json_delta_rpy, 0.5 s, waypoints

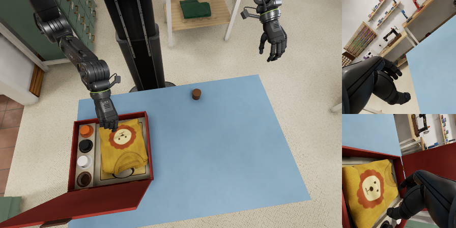R 413 -109 929, 20 -38 -90, 88 48 -1, 29, tips 13 10 104, 13 68 106, 5 36 62, -9 34 55, -18 32 50. L 237 509 1003, 25 6 -97, -95 -19 -26, 40, tips 12 -13 104, 18 -66 105, 3 -66 105, -10 -66 102, -23 -68 92. Base. Camera 666 118 1529, -40 1 -91, 11 99 -4

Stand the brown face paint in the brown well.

{"right": {"position": {"x": -5.7, "y": 114.9, "z": 9.5}, "rotation": {"roll": 0.4, "pitch": 0.2, "yaw": 35.5}, "grip": 0.37, "thumb": {"thumb_x": -0.7, "thumb_y": -0.1, "thumb_z": 0.0}, "index": {"index_x": 0.2, "index_y": 0.3, "index_z": 0.0}, "middle": {"middle_x": 0.0, "middle_y": 0.0, "middle_z": 0.1}, "ring": {"ring_x": 0.0, "ring_y": 0.0, "ring_z": -0.1}, "little": {"little_x": 0.4, "little_y": 0.5, "little_z": -0.3}}, "left": {"thumb": {"thumb_x": -0.2, "thumb_y": 0.8, "thumb_z": 0.1}, "index": {"index_x": 0.1, "index_y": -0.3, "index_z": 0.2}, "middle": {"middle_x": -0.4, "middle_y": -0.5, "middle_z": -0.3}, "ring": {"ring_x": -0.4, "ring_y": -0.1, "ring_z": 0.4}, "little": {"little_x": -0.1, "little_y": 0.0, "little_z": 0.5}}}
